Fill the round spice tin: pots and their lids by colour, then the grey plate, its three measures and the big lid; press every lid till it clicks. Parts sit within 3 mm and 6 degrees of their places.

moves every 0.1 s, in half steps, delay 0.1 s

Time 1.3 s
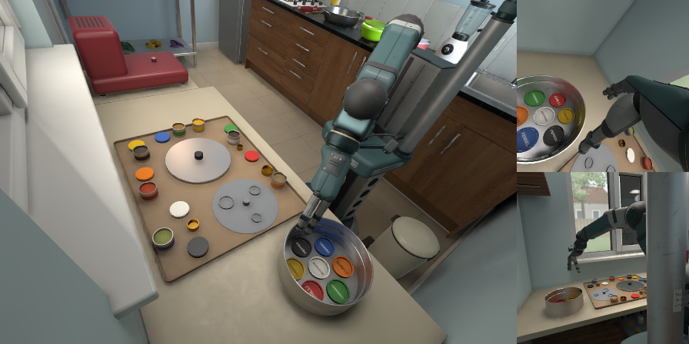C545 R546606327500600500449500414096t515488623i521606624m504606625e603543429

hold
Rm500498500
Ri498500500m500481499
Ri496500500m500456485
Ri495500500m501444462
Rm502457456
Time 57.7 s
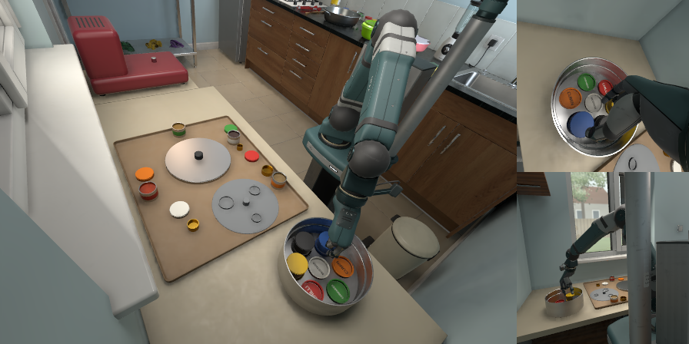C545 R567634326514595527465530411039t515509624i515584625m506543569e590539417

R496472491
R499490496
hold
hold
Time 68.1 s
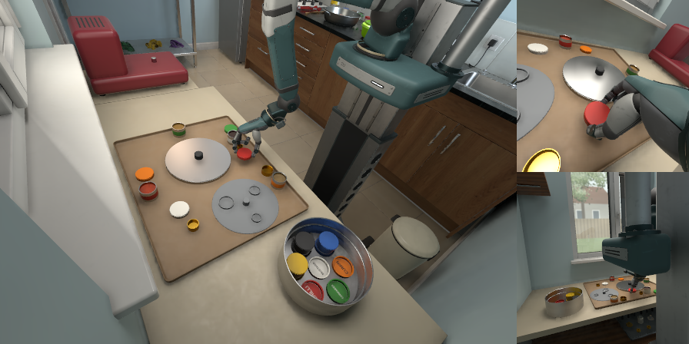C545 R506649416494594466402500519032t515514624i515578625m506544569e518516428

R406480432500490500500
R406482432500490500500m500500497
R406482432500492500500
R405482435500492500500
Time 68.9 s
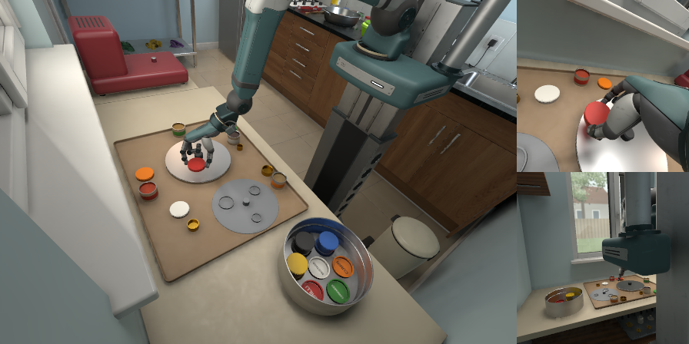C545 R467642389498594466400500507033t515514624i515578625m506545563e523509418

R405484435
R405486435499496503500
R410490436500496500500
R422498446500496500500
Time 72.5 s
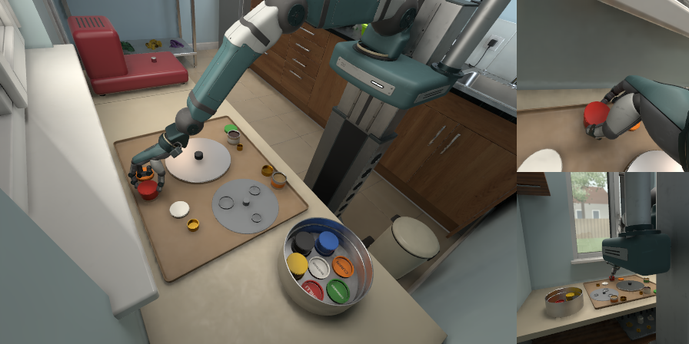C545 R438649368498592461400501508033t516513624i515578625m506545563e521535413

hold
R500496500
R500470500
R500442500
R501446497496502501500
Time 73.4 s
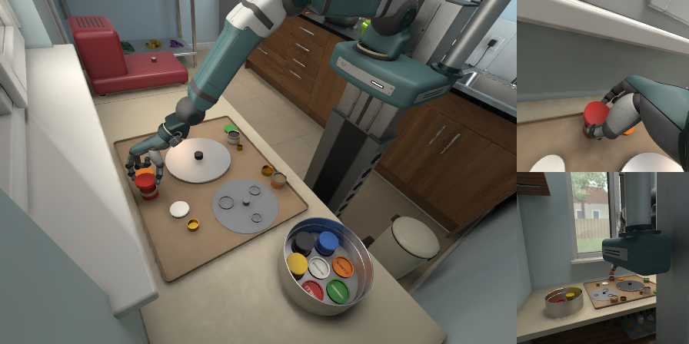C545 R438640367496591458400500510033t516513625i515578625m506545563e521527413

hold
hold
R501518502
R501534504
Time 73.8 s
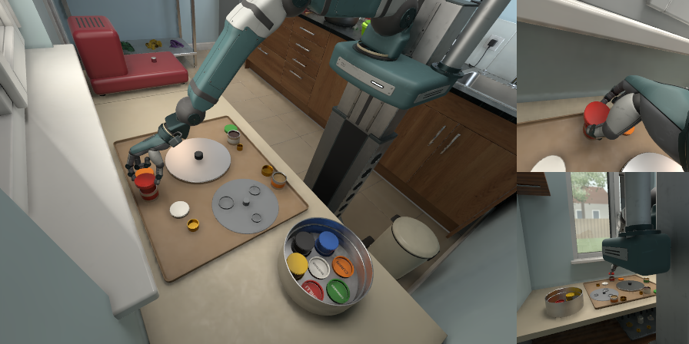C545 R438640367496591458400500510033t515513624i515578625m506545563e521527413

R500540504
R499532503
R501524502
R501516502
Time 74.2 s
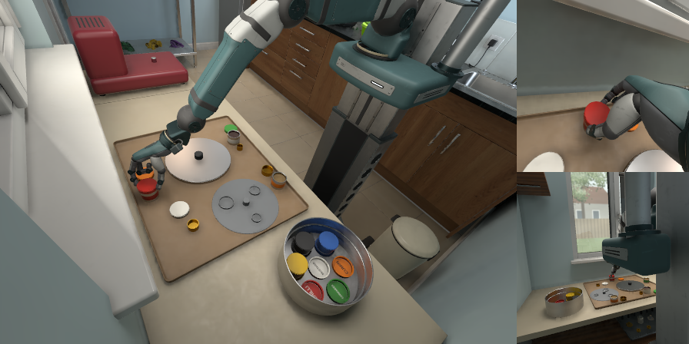C545 R438647368496591458400500510033t515513624i515578625m506545563e521533413

R500510500
hold
R500502500
hold
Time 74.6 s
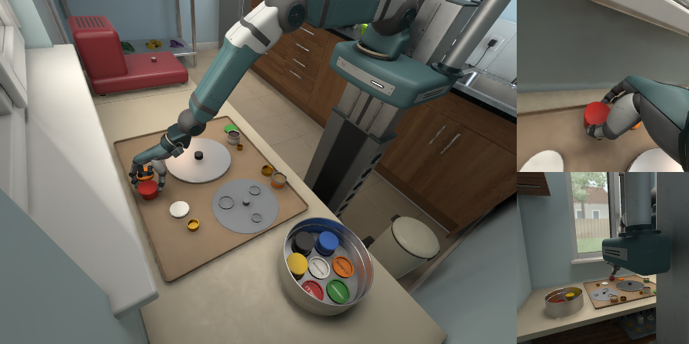C545 R438649368495591458400499510033t515513624i515578625m506545563e521535413

R500496500
R500470500
R497442499498502501500
R497446497496504501500
R497474497496504500500
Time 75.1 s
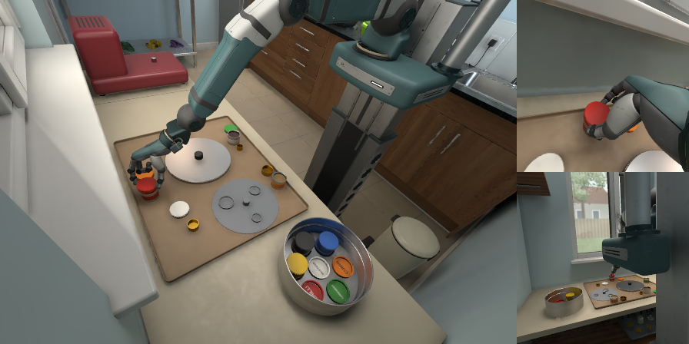C545 R438643368495590458401499510033t515513624i515578625m506545563e521530413

R497496497
R497500497498502501500
hold
hold
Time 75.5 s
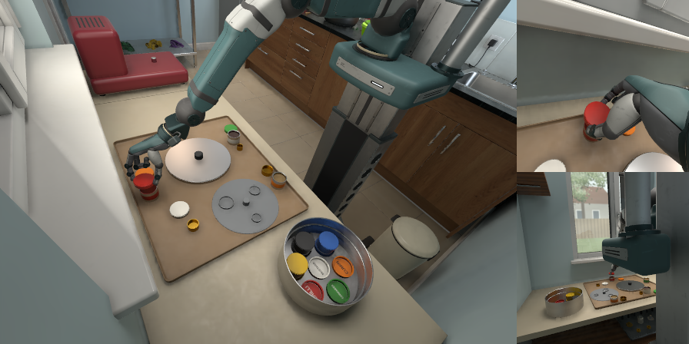C545 R437640367494589456401499512033t515513624i515578625m506545563e521527413

R505518502
R508534505
R507540506
R501532502
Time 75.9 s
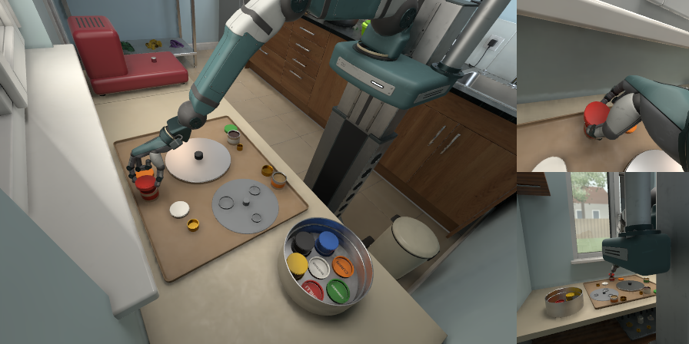C545 R438643368494589456401499512033t515513624i515578625m506545563e521530413

R500526500
R500516500
R501510502
hold
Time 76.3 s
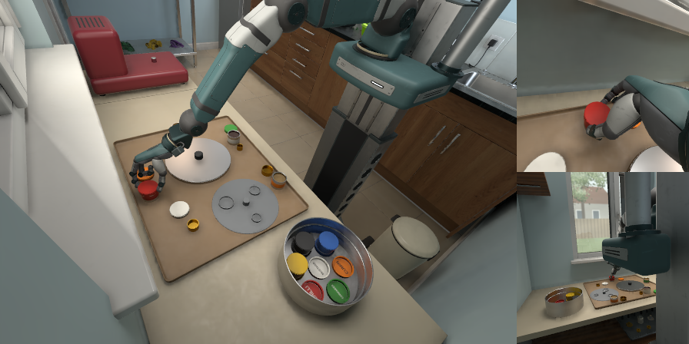C545 R438649368494589456401499513033t515513624i515578625m506545563e521535413

R500502500
hold
R500496500
R500470500
R500444500
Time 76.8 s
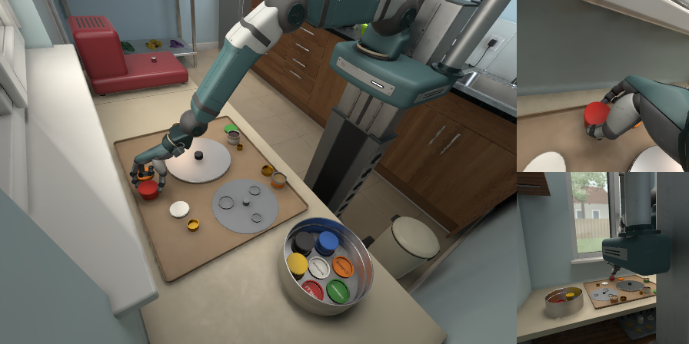C545 R438649368494589456401499513033t515513624i515578625m506545563e521535413

R503448497498502501500
R505472496496502501500t499514499
hold
hold
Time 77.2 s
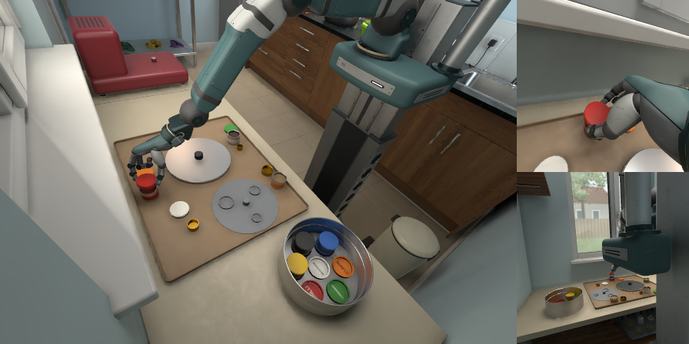C545 R438640368493589454401499513033t515513624i515578625m506545563e521527413

hold
hold
R498508501506496498500
R496516500511490496500t502514498
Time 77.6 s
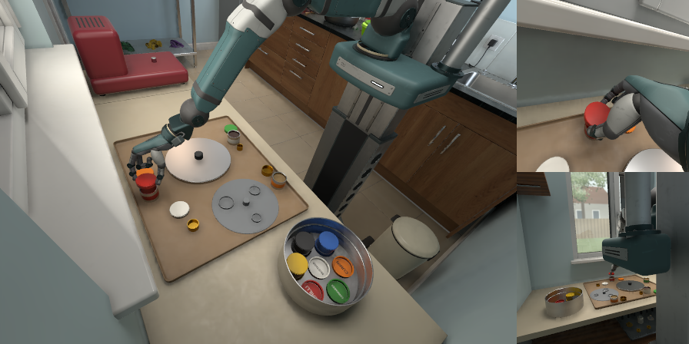C545 R438640367493589454401499513033t513513625i515578625m506545563e521526413

R494520500516488496500
R496518500514488497500
R498522501508492499500
R498526501
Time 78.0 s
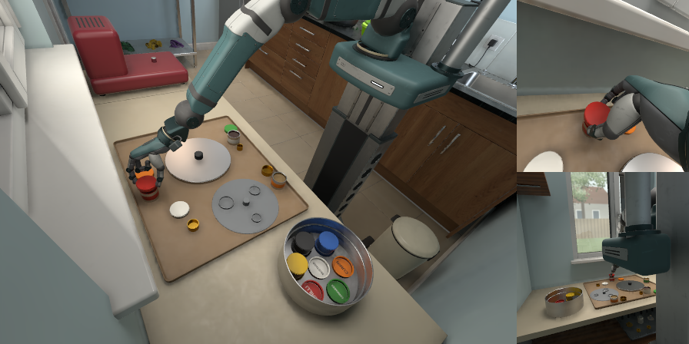C545 R438644368498592462400500506033t514513624i515578625m506545563e521530412

R500526500
R500518500500500500500
R500512500
hold
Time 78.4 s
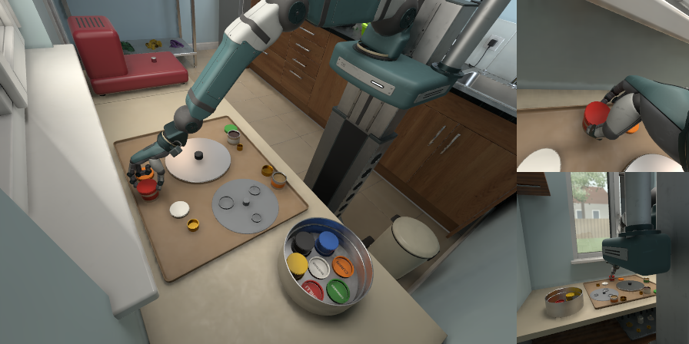C545 R438648368498593463400500505033t515514624i515578625m506545563e521535412

hold
hold
R501498502
R501486502
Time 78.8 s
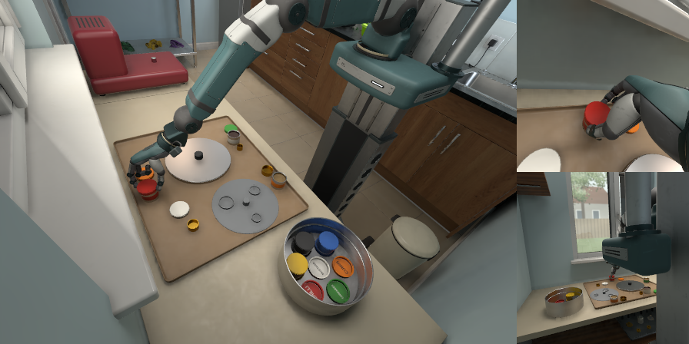C545 R437648368499593463400500505033t515513624i515578625m506545563e521535412

R503482501
R504482500498502501500
R504490500
hold
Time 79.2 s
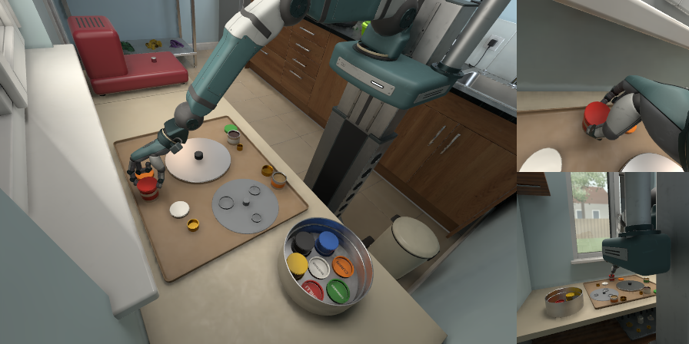C545 R438645368498593462400500505033t515513624i515578625m506545563e521531412

hold
hold
R500508500498500501500
R500514500497502503500
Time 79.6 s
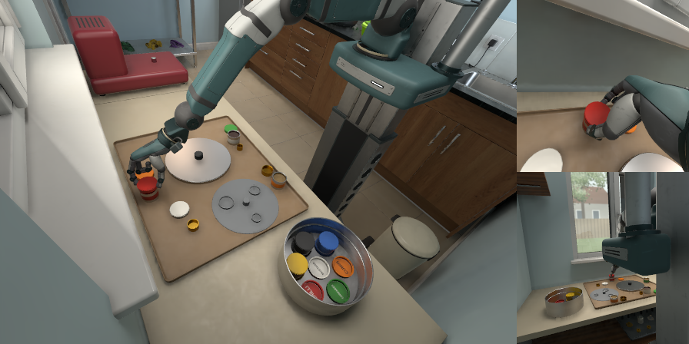C545 R438645368498593462400500505033t515513624i515578625m506545563e521531412

R501516502
R500512500
R500512500
R500512500
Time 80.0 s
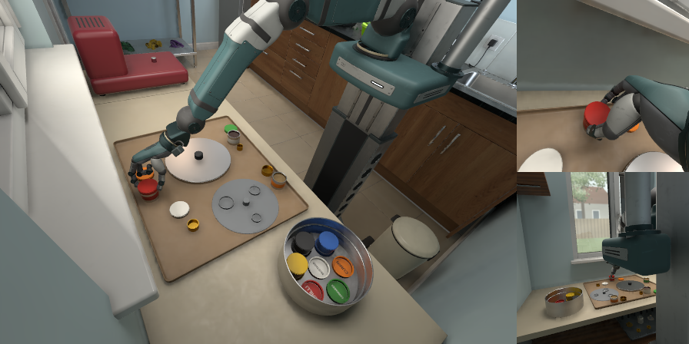C545 R438647368496592461400499506033t515513624i515578625m506545563e521533412

R500510500
R500502500
hold
hold
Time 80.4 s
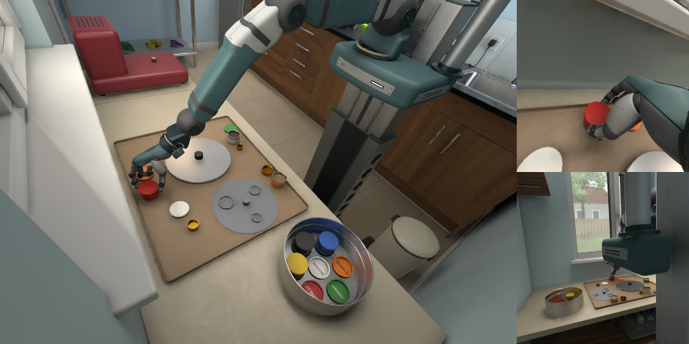C545 R438649368497592461400499506033t515513624i515578625m506545563e521535412

Rt500511499i501490499
R500498500t500504500i500496500
Rt500499500i500501500
R500496500t500497500i500503500
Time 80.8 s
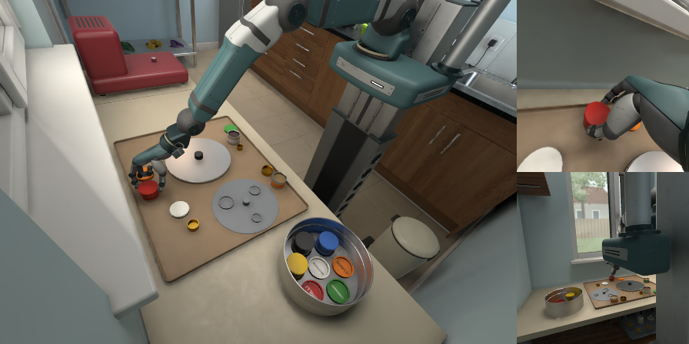C545 R438649368497592461400499506034t515513624i515579626m506545563e521535412

R500482500t500495500i500505500
R500468500502498499500t500494500i500507500m500499505
R505470502507494497500t500497500i500505500m500500506
R511482502515488494500i500502500m500500506
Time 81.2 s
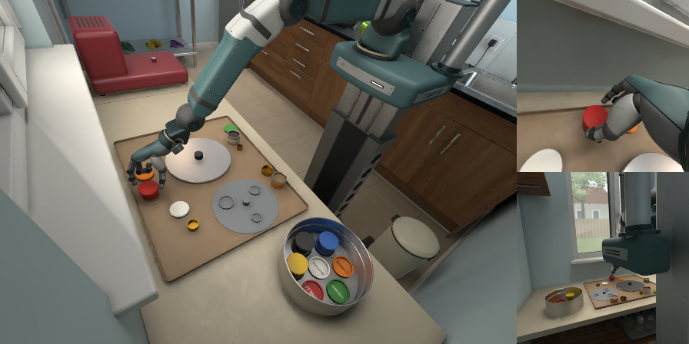C545 R438644368497592462400499505042t514507624i515585626m506544565e521532412

R513490501519482493500t501501500m500500506
R513492501519480495500m500499505
R514492503519480495500m500499504
R514492503518478496500
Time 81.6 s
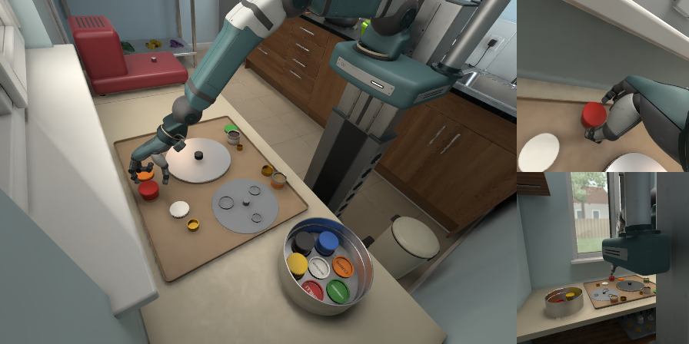C545 R441643369505596474400503493042t515508624i515586626m506544573e522527412

R513496501518478497500m500500501
R513500501516478498500
R513502501516478498500
R511502502516478498500
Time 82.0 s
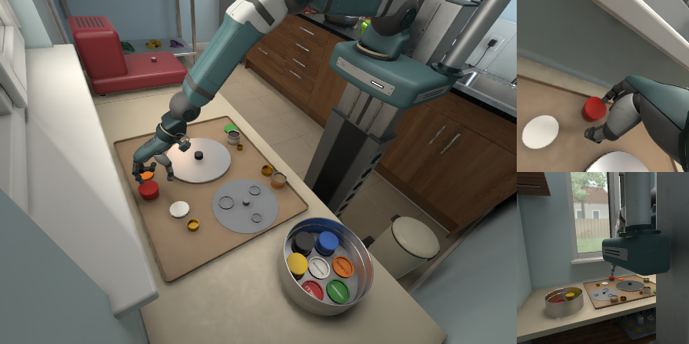C545 R444642370510599487403507478042t515508624i515586626m506543574e522525411

R511502502515476499500
R511504502515478501500
R507512502509484501500
R504522500
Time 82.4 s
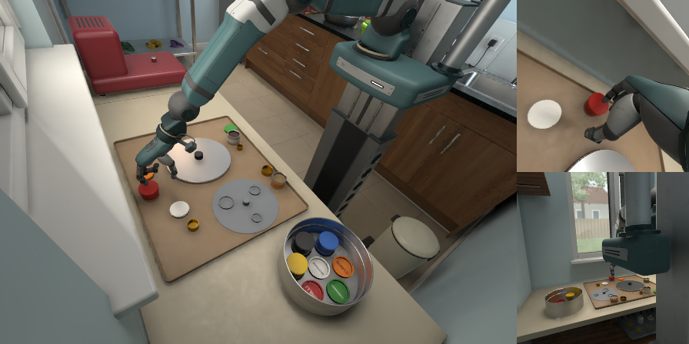C545 R447643371511599500407510464042t515508624i515586626m506543574e522525411

R502528499
R500530500
R503534501i501501500
R505538502i501502500
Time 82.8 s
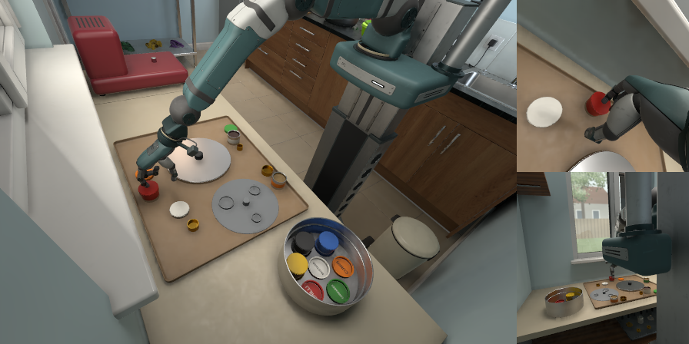C545 R446645370509600500408508463041t515508624i514584625m506543574e522528411

Ri501504500
R508532504i501506501
R508508504i501507501
R505484502
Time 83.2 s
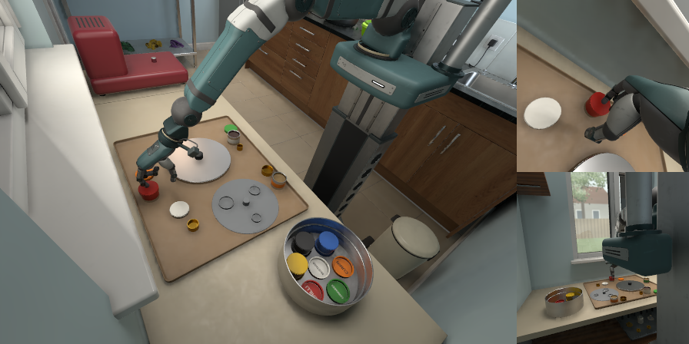C545 R446646370507600499407506463040t515508624i515582624m506543574e522529411

R494474496503498497500i501506501
R479472491501496504500i500501500
R467486485500494511500i500498500
R454502481499492515500i499497500
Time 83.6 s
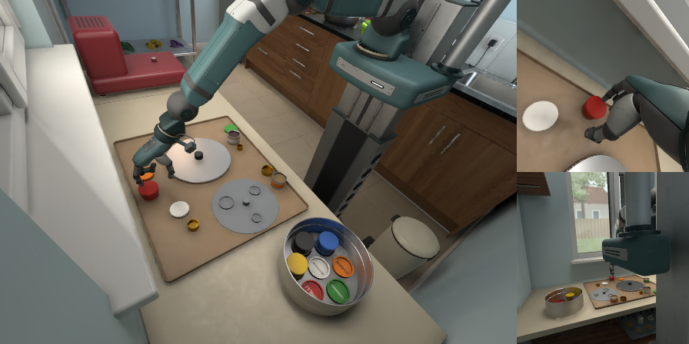C545 R444641369507600500408506461043t516508624i516588626m506543574e522525411

R467518485500494511500i499498500
R485528495500498506500
R497534499499500503500i500499500
R500534500
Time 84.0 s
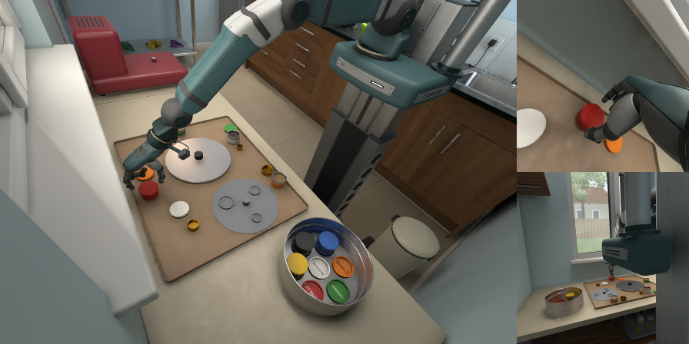C545 R438645367500600500409500458042t516508624i515586626m506543574e522533410

R500524500
hold
R500500500
hold
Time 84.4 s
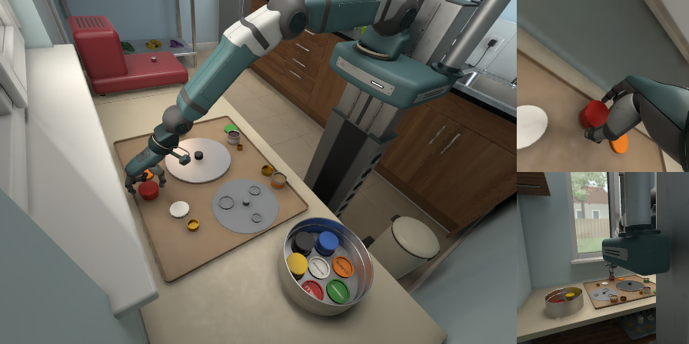C545 R438649367500600500409500458042t515508624i515586626m506543574e522538410

Rt500505500i500496500
hold
R500498500i500496500
Rt499504500i500495500
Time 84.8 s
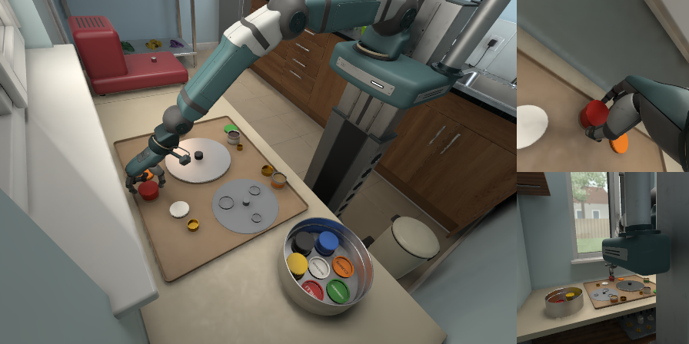C545 R438649367500600500409500458037t516511624i515583626m506543574e522538410

Ri500495500
Rt500499500i500499500
Rt501504500i501496500
Rt501510499i501491499m500500497
R504496499t501514498i501487498
